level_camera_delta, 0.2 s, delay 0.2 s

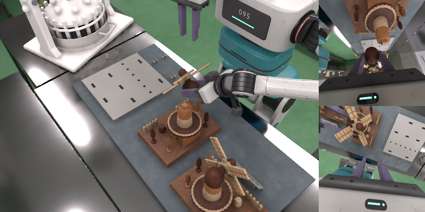R 67 650 872, 2 100 -8, -73 6 68, 43. L 65 752 703, -49 65 58, -76 1 -65, 51. Base. Camera 997, -5 77 64, 100 6 0

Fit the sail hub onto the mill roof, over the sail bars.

R498496528508500502500 L487481478473503479490 B500500500
